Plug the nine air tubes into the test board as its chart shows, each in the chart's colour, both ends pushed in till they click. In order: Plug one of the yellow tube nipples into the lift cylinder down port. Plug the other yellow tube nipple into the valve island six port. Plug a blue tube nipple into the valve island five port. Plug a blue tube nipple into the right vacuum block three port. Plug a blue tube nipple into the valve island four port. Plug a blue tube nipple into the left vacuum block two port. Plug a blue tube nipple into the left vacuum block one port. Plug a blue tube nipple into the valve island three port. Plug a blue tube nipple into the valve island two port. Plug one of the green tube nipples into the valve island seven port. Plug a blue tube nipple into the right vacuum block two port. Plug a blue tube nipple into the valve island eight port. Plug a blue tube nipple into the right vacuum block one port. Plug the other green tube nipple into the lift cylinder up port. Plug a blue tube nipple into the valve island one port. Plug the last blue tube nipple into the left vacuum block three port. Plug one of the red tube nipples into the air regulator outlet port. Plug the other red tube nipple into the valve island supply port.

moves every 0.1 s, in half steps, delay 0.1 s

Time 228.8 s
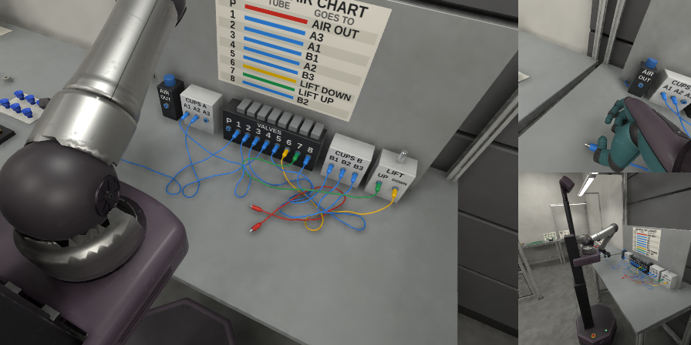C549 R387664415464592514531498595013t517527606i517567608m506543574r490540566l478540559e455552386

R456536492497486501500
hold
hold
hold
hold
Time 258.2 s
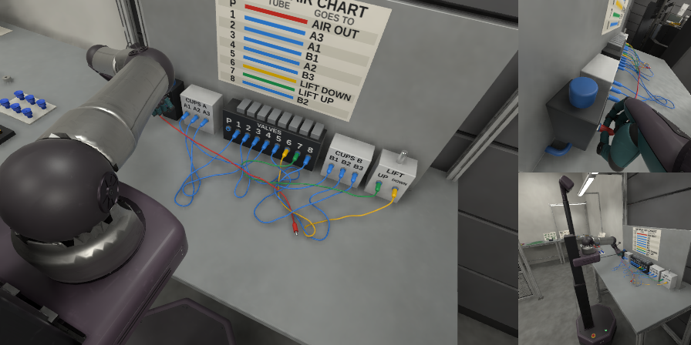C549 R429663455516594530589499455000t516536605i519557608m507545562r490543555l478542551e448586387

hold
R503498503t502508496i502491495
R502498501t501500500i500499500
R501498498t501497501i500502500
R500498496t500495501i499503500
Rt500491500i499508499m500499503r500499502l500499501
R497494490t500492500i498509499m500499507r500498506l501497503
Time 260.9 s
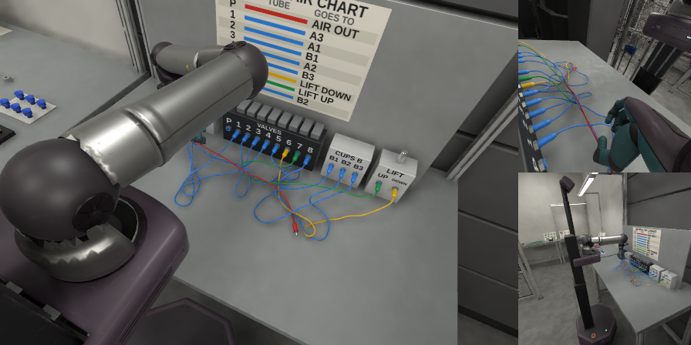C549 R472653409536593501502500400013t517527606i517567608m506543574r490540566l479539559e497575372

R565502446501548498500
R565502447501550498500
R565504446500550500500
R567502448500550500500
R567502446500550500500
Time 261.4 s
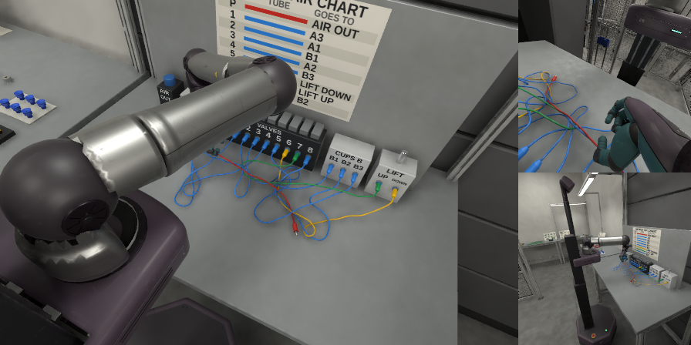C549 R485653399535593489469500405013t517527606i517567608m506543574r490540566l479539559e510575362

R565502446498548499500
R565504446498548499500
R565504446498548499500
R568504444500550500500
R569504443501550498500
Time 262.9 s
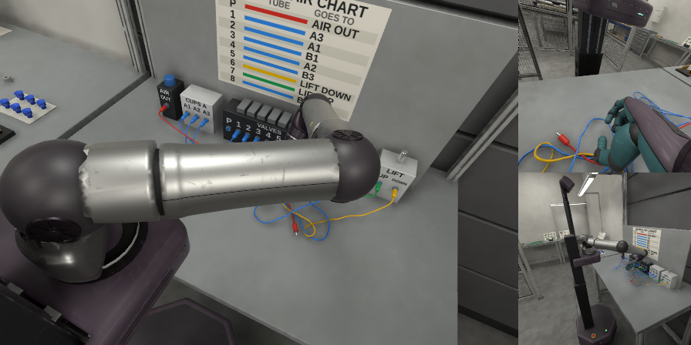C549 R527661363509592462403500475013t517527606i517567608m506543574r490540566l479539559e533577316

R562564444500534500500
R546560457500524500500e497452531
R524542475501512498500
R515520489
hold
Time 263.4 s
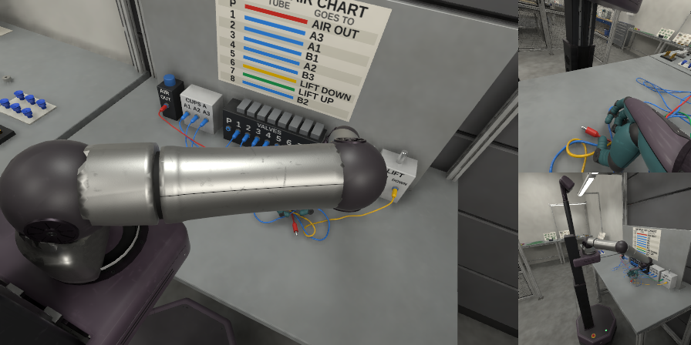C549 R534670357505592461401500488013t517527606i517567608m506543574r490540566l479539559e533573317

Re495476524
hold
hold
hold
hold
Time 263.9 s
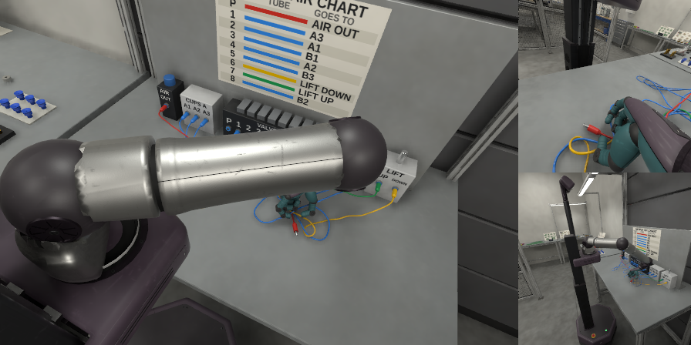C549 R535670357505592461401500488013t517527606i517567608m506543574r490540566l479539559e532570320

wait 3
R496500500
hold
hold
R496498500
hold
hold
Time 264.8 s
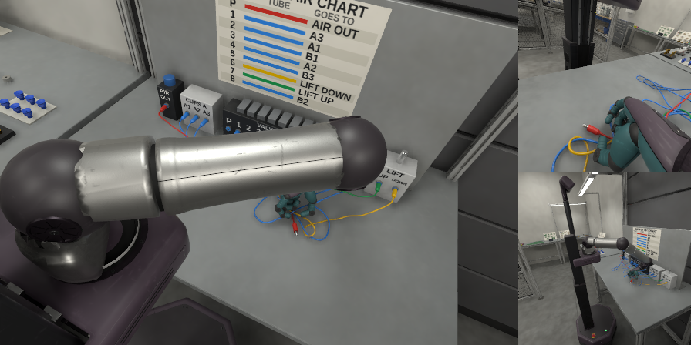C549 R534670357505592461401500488013t517527606i517567608m506543574r490540566l479539559e532570320

hold
R496508488500502500500
R494516476500506500500
R491528467500508500500
R491534467500510500500
R493536474
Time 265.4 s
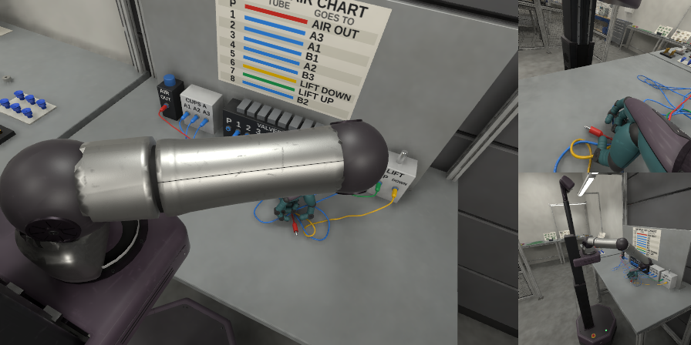C549 R533674353503592461400500492013t517527606i517567608m506543574r490540566l479539559e533571317

R496532483
R498522493
Rt500500501
hold
hold
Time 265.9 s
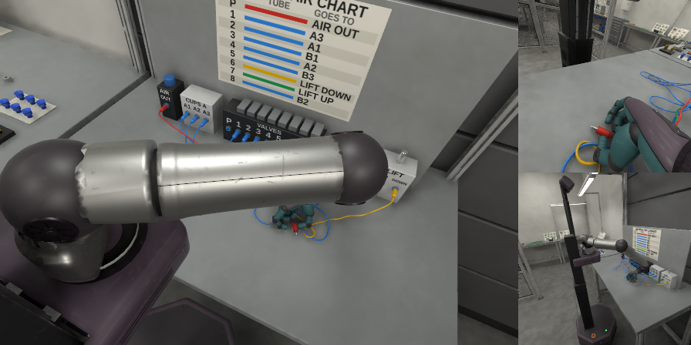C549 R533677352503592461400501493013t518527606i518567608m506543574r490540566l479539559e533573316

R502508494t500505501i500495500
R507508494
R507508494
Ri501495500
hold
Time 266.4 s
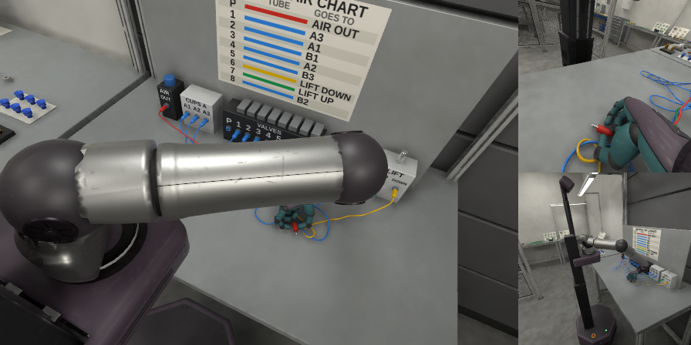C549 R534677352504592461400501493006t518531606i518562608m506543574r490540566l479539559e533573316

Rt500502500i501495500
Rt499503500i500495500
hold
R498506495t500502499i500498499
R498500495t501509496i502492496m500500498r500501498l500501498
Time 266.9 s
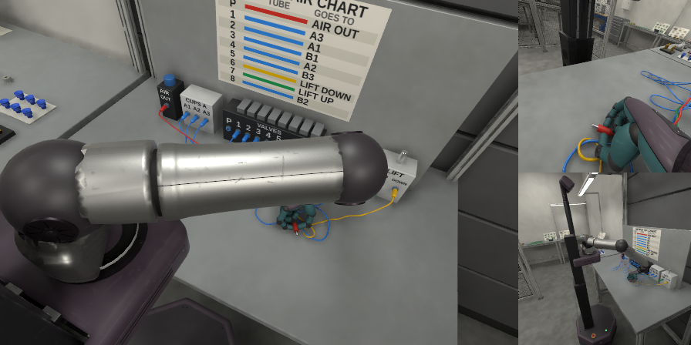C549 R534677352503592461400501493003t518532606i518557608m506543574r490540566l479539559e533573316

R496480499t502515493i503486492m500500497r500500497l501500497
R492456504499496502500t502516492i503485491m500500497l501500497
R488432510499484504500t502516492i503485491m500500497r500500497l501500497
R481422516498468506500t501512495i502488494m500500497r500500497
R474426524498458506500t500508497i501492496m500500497r500500497l500500498
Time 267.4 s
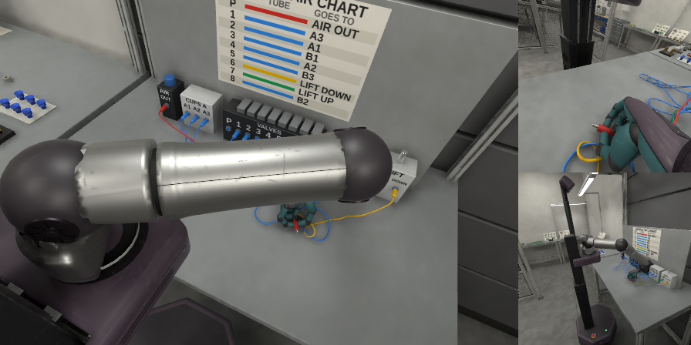C549 R533669352504592461401499487000t518535605i519556608m506543570r490540562l479539555e533568317

R468436533500452506500i501492496m500500497r500500497l500500498
R462448539497452507500m500500497l500500498
R459458540497452507500m500500497r500501497l500501498
R457468541495452507500
R457476541495450507500m500501497l500501499
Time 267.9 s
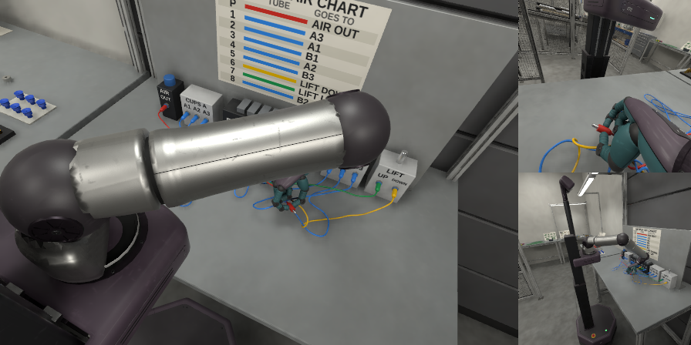C549 R528659359512592462409495459000t517534606i519556608m506543566r491541558l479540552e530561326

R457480541496450505500r499501499l500501499
R459484542496450505500
R459488540496452505500
R459492540495452507500m500501499r500501499l500501499
R460494538496450505500
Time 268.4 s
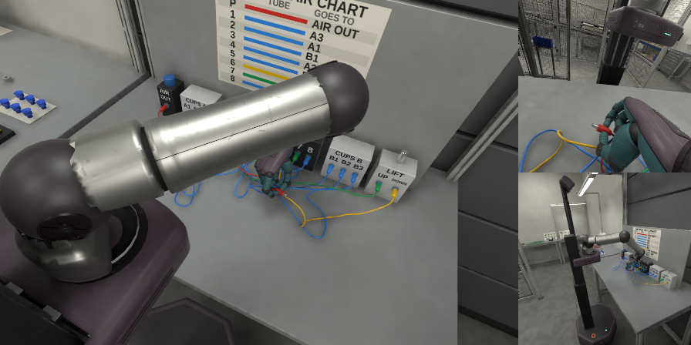C549 R519656368521591466430489429001t517534606i519556608m506545563r490542557l478541551e525560339

R460494538494450504500
R461494536494450504500
R461496536494452504500
R461496535494452504500
R461498536493452502500
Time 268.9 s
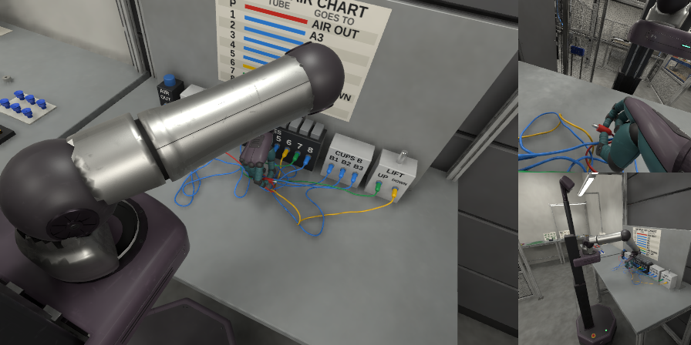C549 R512655376529591470458484411002t517534606i519556608m506545562r490542556l478542551e519559350

R463498535493450502500e448488564
R463498535493450502500e444484564
R463498535493450502500e447486557
R463498535493450502500e452492548
R463496535494450500500e445486550
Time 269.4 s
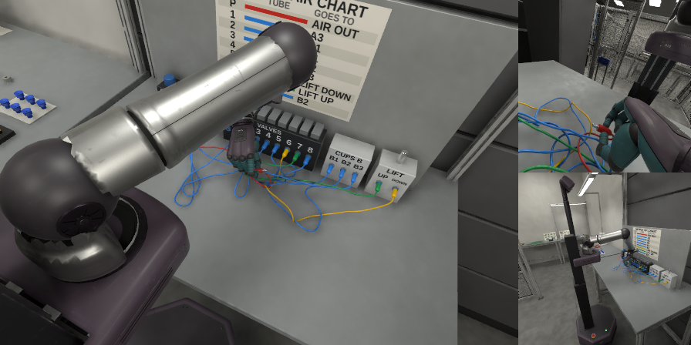C549 R506655383536590476486480403002t517534606i519556608m506545562r490542556l478542551e509557361

R465496536494452500500e438480551
R463496535494452500500e433480552
R463498535494452500500e441488544
R463498535494450498500e447494538
R463496535494450498500
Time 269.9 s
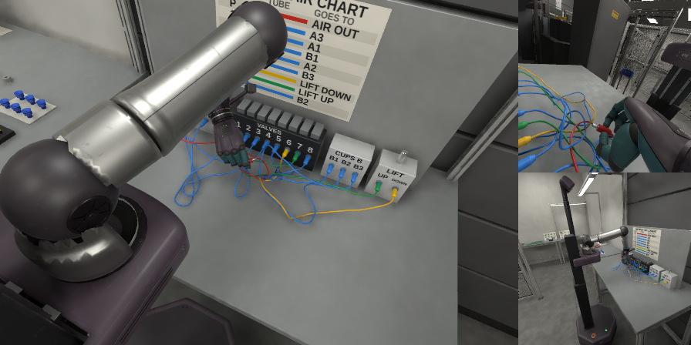C549 R500655390542589485518475405002t517534606i519556608m506545562r490542556l478542551e498554370

R463496535494450498500
R462498537493452497500t502509496i502491495r500501500
R462498539493452495500
R461500541493452495500
R461500541495450496500t502511495i501489494
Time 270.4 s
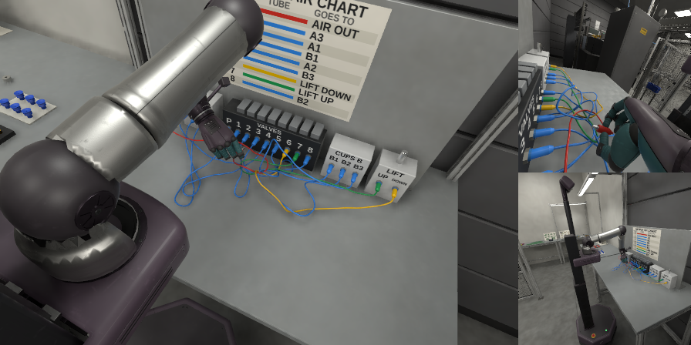C549 R493655398547588496548471417001t517534606i520556608m506545562r490543556l478542550e488554376

R460500543495450496500t502513494i501487493
R460502545495450496500t503514492i502486491
R458504548495450496500t504515491i503484490
R458508550496452494500t504517490i503483488
R459514553496452494500
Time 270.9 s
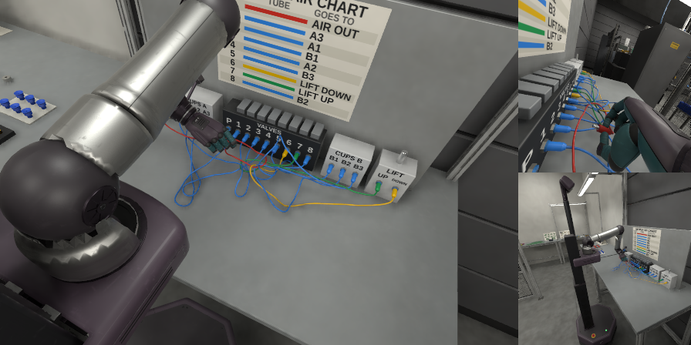C549 R485655408549587509572466439001t517535606i518556608m506545562r490543556l478542550e478554381

R468528556498454495500
R481542557498460495500t503516491
R497542554499472497500
R506534547
R509518533
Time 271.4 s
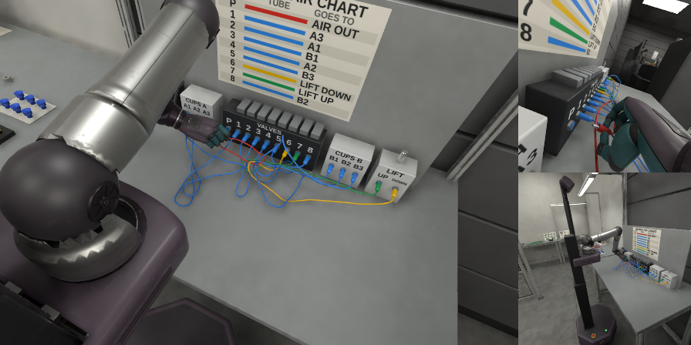C549 R480662420548586520584462461000t517535606i518556608m506545562r490543556l478542550e471559384

hold
hold
hold
hold
hold
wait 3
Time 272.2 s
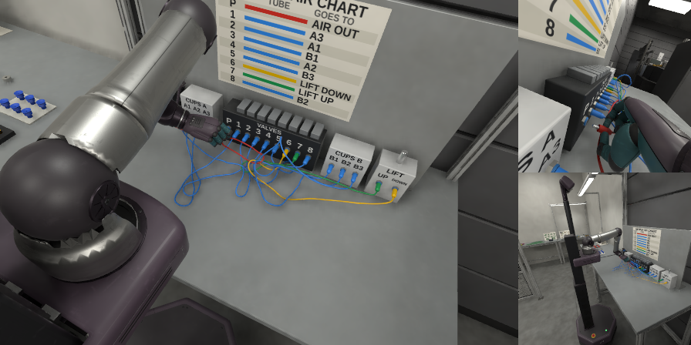C549 R481663423547586521585463462000t516535606i519556608m506545562r490543556l478542550e471561384

hold
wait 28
Rt503515492i503485490
Rt503513494i503486492
hold
Rt502508496i501491495r499500499
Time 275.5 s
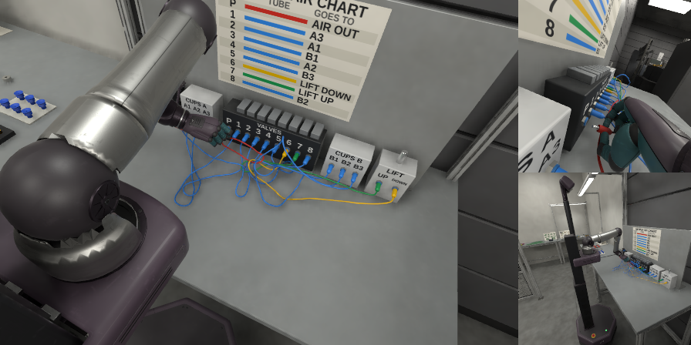C549 R481663423547586521585463462001t516535606i518556609m506545562r490543556l478542550e471561384

hold
hold
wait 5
Rt503509496i502490495
Ri502491495
hold
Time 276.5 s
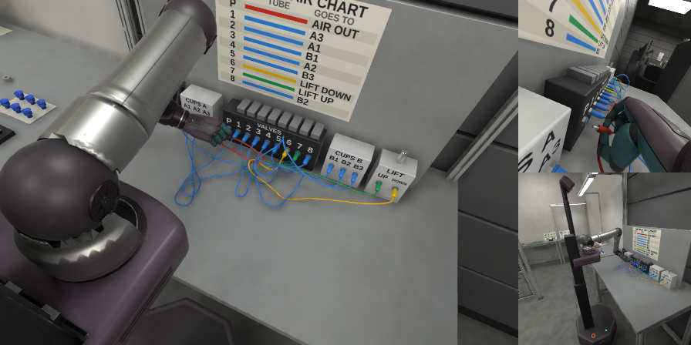C549 R481663423547586521585463462001t516535606i519556609m506545562r489543555l478542550e471561384

hold
hold
hold
hold
hold
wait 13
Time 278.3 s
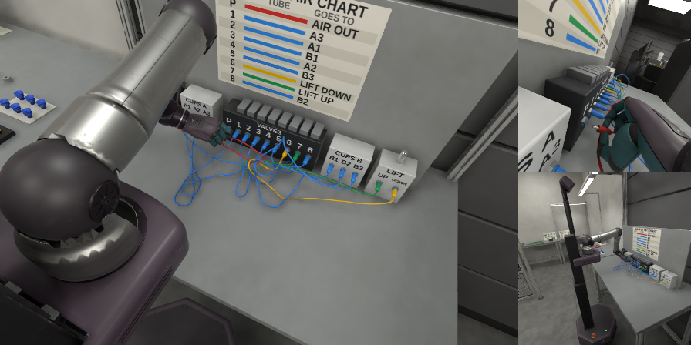C549 R481663423547586521585463462001t516535606i519556609m506545562r489543555l478542550e471561384

hold
hold
hold
hold
hold
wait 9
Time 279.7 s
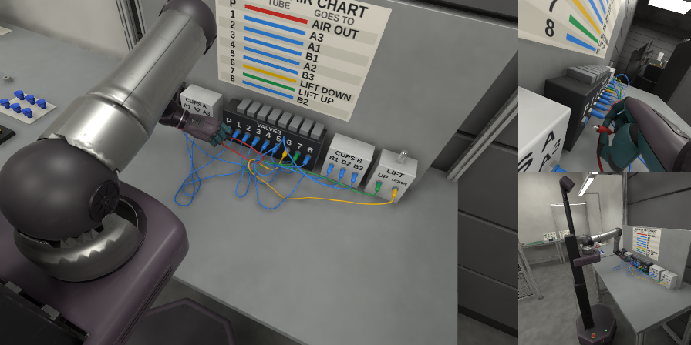C549 R481663423547586521585463462001t516535606i519556609m506545562r489543555l478542550e471561384

hold
hold
hold
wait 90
R501498498495510502500
R501498498490520505500
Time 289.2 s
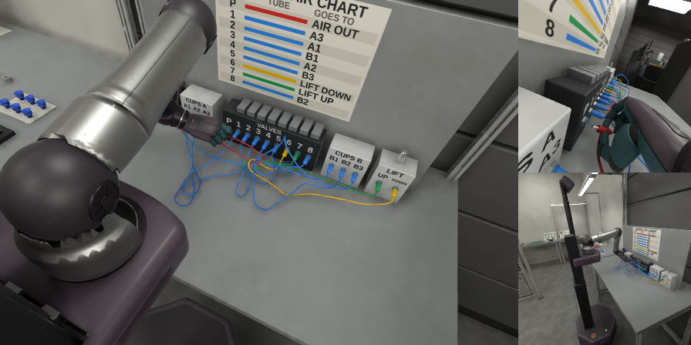C549 R481663423547586520584463462001t516535606i519556609m506545562r489543555l478542550e471561384

R501496498485528507500
R501498498483532506500i501490494
R501496498482534508500t503511494i502488493
R500498500484532509500t502509496i502490495
R500496500487524506500t503511494i503489493
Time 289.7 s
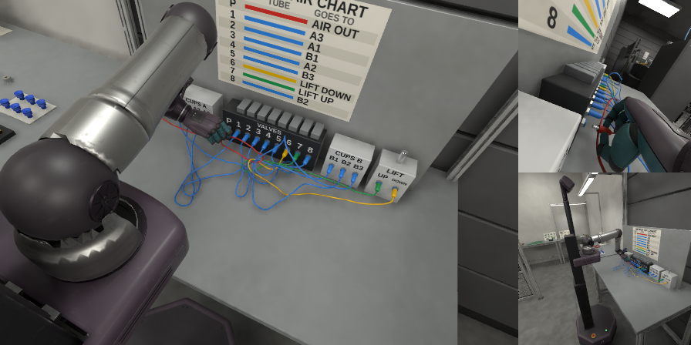C549 R481663423545589501577461449001t516535606i518556609m506545562r489543555l478542550e471565385

R501498498492514504500t502510495i502489494
Rt502508496i499491495
hold
hold
Rt503510495i502489493
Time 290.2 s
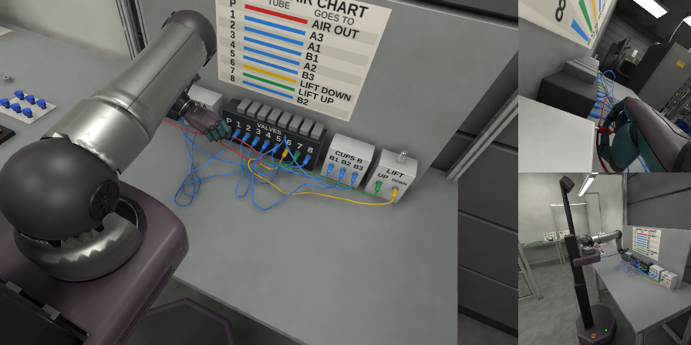C549 R481663422544590495574461446001t515535606i518556609m506545562r489543555l478542550e471567385

Rt504512494i503487492
Rt504514493i503486491
Rt504515492i503485490
Rt504517491i504483489
Rt504517490i503483488
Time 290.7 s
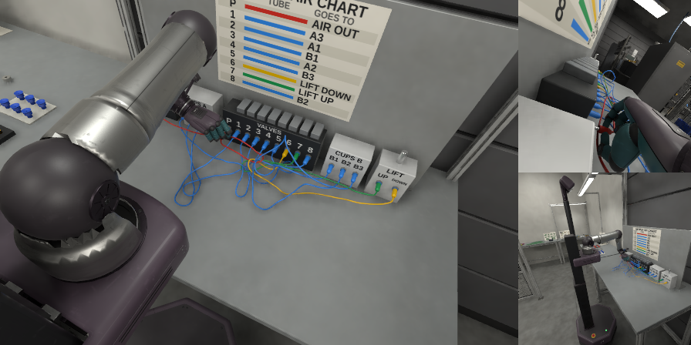C549 R481663422544590495574461446000t515535606i519556609m506545562r489543555l478542550e471567385

Rt504513493i502486491
R501498498503498499500t504511494i503488492
R503498499510490495500t503508497i501491495
R504500501520482493500
R505498504520482493500t503510496i502489494
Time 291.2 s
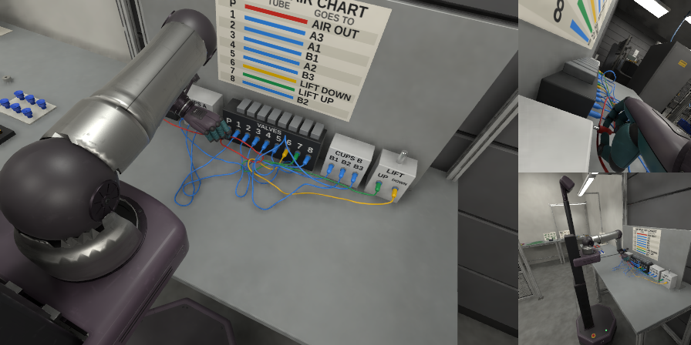C549 R481663423546589501576461448001t515535606i518556609m506545562r489543555l478542550e471565385

R504498506t504512494i503487492
R505498508t504514493i503486491
R507500511t504516492i504485490
R506500513t504517491i504483489
R506500513t504513494i503487492
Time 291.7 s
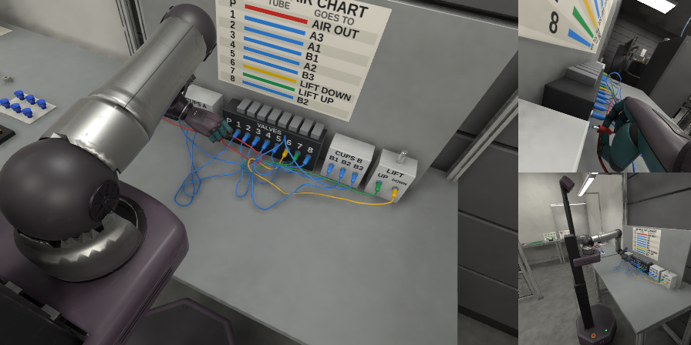C549 R483663425547588508578463449000t515535606i518556609m506545562r489543555l478542550e470564385

R507498515t503508496i502491495
R506498517t503510495i502489493
R509498522t504512494i503487492
R507498526t505513493i503485491
R507498522t505514493i503484490
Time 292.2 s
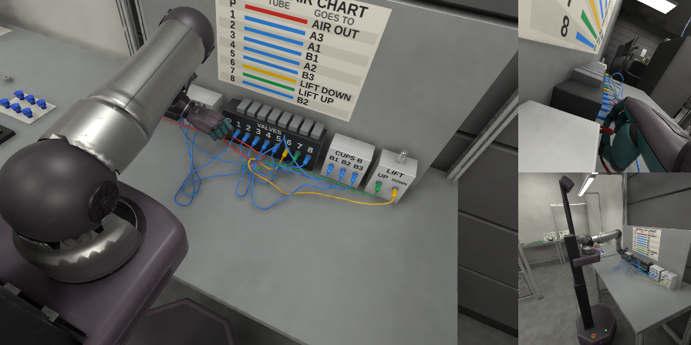C549 R483663428547588508578463450000t513536605i518557609m506545562r489543555l478542550e469566385

R506496517t506515492i504483488
R506496517t507516492i504482488
R505496515t508515492i503482488
hold
hold
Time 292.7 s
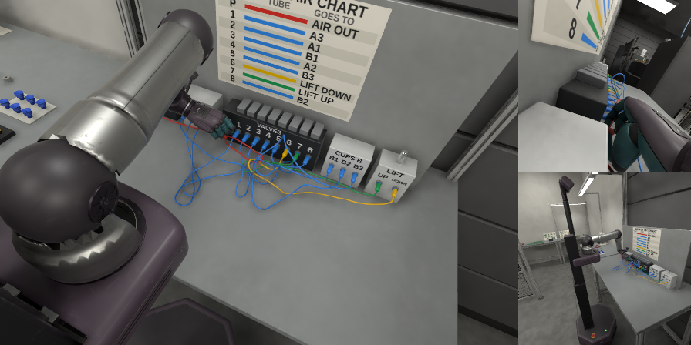C549 R484663429547588508578463449000t510537605i519557609m506545562r489543555l478542550e469567385

hold
hold
hold
hold
hold
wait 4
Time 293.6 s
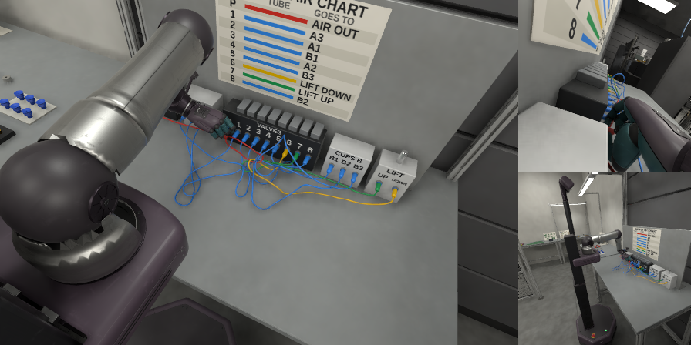C549 R484663429547588508578463449000t510538605i519557609m506545562r489543555l478542550e469567385

hold
hold
hold
hold
hold
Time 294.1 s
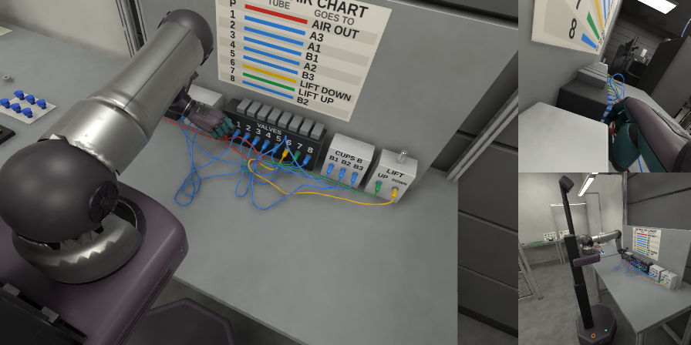C549 R484663429547588508578463449000t510538605i519557609m506545562r489543555l478542550e469567385

hold
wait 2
R501496503
R498496495
R495496485
R493496478
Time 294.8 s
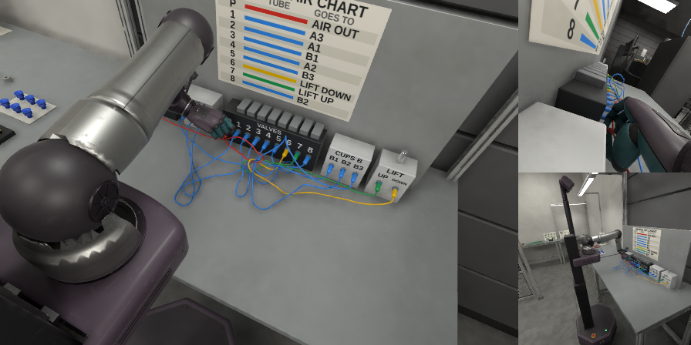C549 R483663428547588509578463450000t512537605i519556609m506545562r489543555l478542550e469566385

R493496472
R491496467t507514493i503484490
R491498467t506510496i502488493
R490498469t505507497i502490495
R494498476
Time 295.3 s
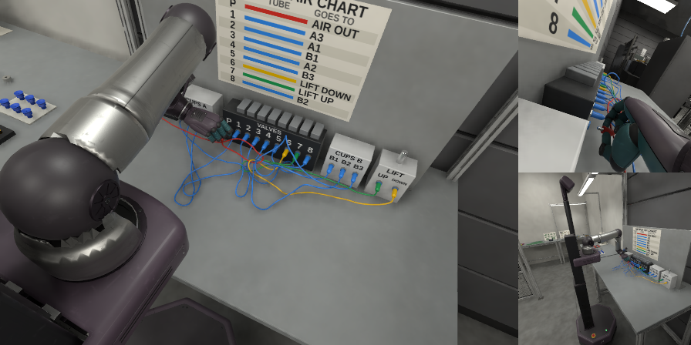C549 R481663423547588508578463450000t514536606i519557609m506545562r489543555l478542550e471564385

R497498486
Rt503508496
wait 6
R503500497
hold
hold
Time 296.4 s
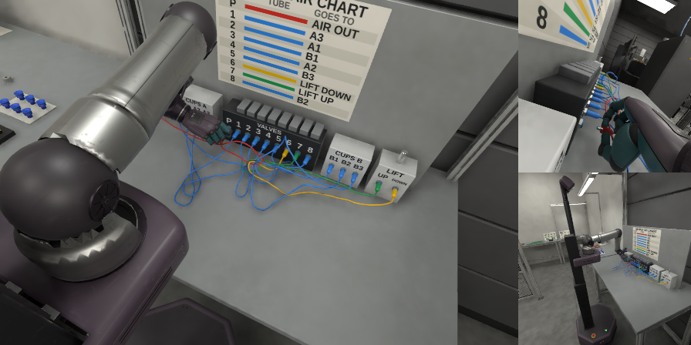C549 R481663422547588508578463449000t514536606i521556609m506545562r489543555l478542550e471563385

R501480481
R498462465500498500500e521464489
R498452444503484503500
R499460429504470506500t502509495
R499474423505458508500t502511494i499489493
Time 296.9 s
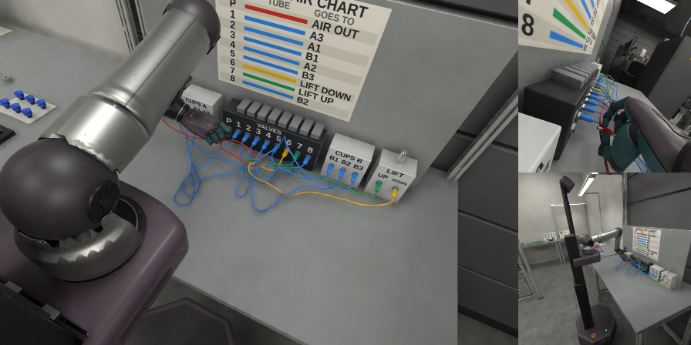C549 R481658417546588511580464452000t514536606i521556609m506545562r489543555l478542550e475555382

R501488423507452509500t503513493i500487492
R502500426507450511500t504514492i502485490
R503506430504450512500t504516491i504484489
R502508432504452512500t504517490i504482488
R502508437503452514500
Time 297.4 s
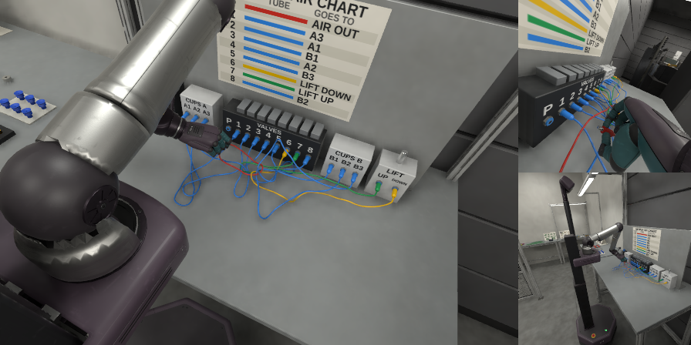C549 R480657403533590529594472482000t513536605i518556609m506545562r489543555l478542550e481545377

R502508439503450514500e533478476
R504508439501450513500
R501508441501450513500t504513493i503486491
R501508441500450513500t503508496i502490494
R500508442500450513500i502491495
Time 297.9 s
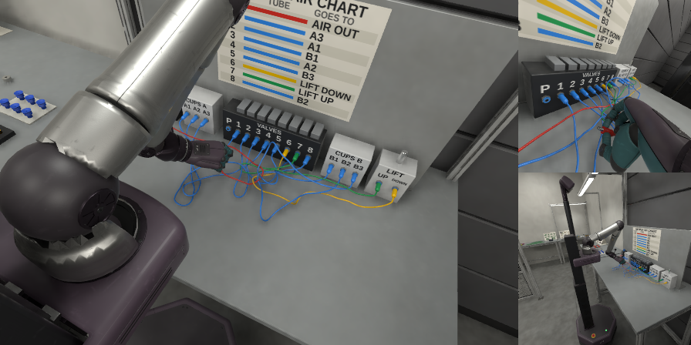C549 R480659393515591537597479511000t513536605i518556609m506545562r489543555l478542550e487541373

R500510442499450515500
R503510441499450515500
R501512441497450514500t502509496i501490494
R501514441497450514500
R500520442495450513500i501491495
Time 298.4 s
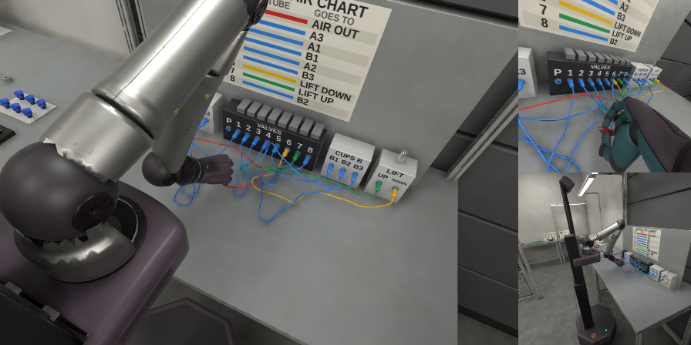C549 R480661382494592538589488543000t513535605i519556609m506545562r489543555l478542550e494541368

R501528445495450513500t503508496
R500538449496450511500
R501550453494450511500t503509496
R500560461494452511500t503511494i501489493
R501562468495462509500t502509496i500491495
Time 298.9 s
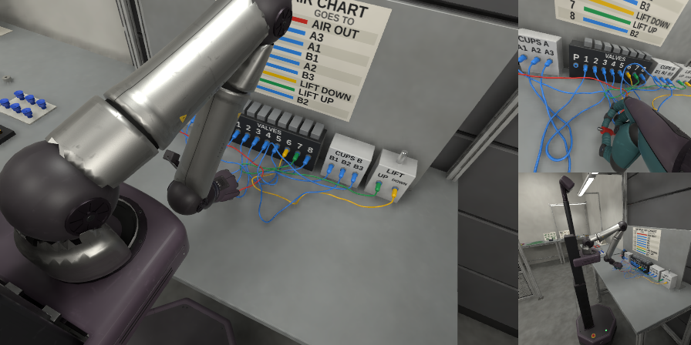C549 R479669372474592528568497573000t513536605i522555609m506545562r489543555l478542550e503546363

R500558477495474507500t503511495i499490494
R501540485497486503500t504509495i496493496
Rt504509496
Rt505510495i498491495
R499504497500498500500t505512494i501487493
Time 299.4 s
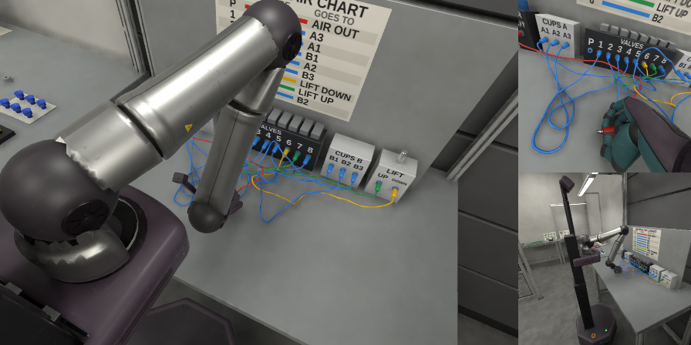C549 R479676369469592523559500580000t511536605i519556609m506545562r489543555l478542550e505552363

Rt505513493i503485491
Rt505515492i503484490
Rt506516491i502483489
Ri502483490
hold
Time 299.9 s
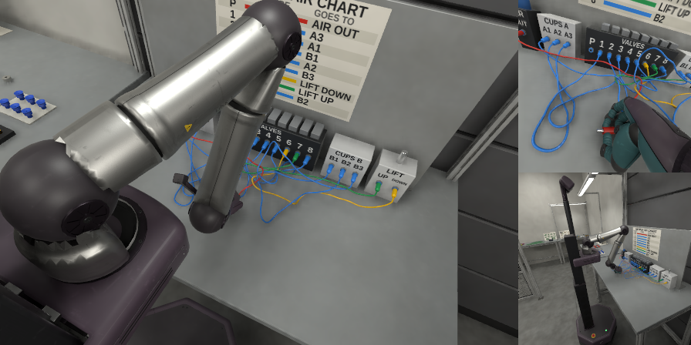C549 R479677369469592523559500581000t511536605i519556608m506545562r489543555l478542550e505552363

hold
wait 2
Rt503510495i501490494
Rt500502499i500498499
Rt500498500i500501500
Rt500496501i500503500
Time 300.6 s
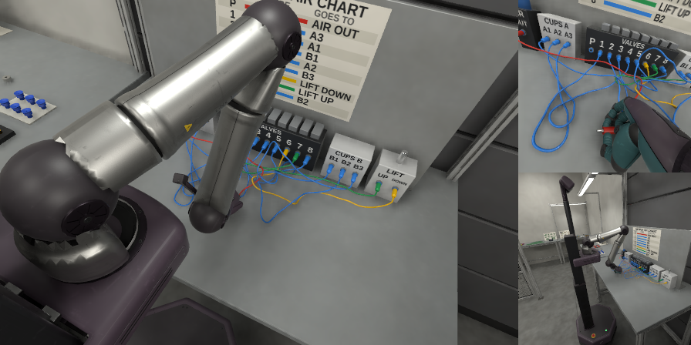C549 R479677369469592523559500581001t511536604i519558609m506545562r489543555l478542550e505552363

Rt501491501i500509499m500499502r500499501l500499501
Rt503489503i499511499m500499506r500499502l501497503
Rt505488503i498509499m500500507r500500505l500499504
Rt506489503i498503500m500500506r500499504l501499503
Rt505491502i499499500m500500506r500499506l501499506
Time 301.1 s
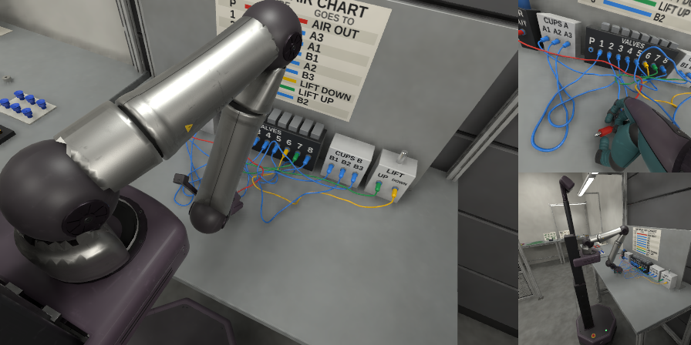C549 R479677368468592523559500581019t517523606i517569607m506544570r490541560l478540554e505552363

Rt503496502m500499505r501498506l501499506
Rt499503500i500497499l500500504
Rt498512497i501492497m500500498r500500499l500501499
Rt499518494i502486493m500500497l501500497
R500500500t500515495i502488495m500500497r500500497l501501497
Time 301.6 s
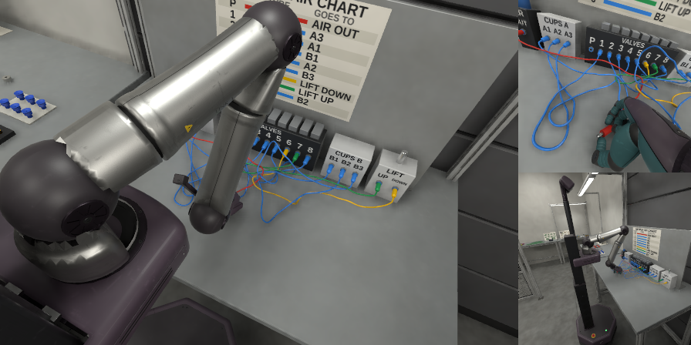C549 R479677368468592523559500581007t518530604i518561604m506544571r490540563l479539557e506553363

Rt501507499i501495499m500500497r500500497l501501497
Rt500501501i500500502m500500497
Rt499496502i499504503m500500497r500500497l500500498
Rt499495501m500500497r500501497l500500498
Rt500499501i500500501m500500499r500501499
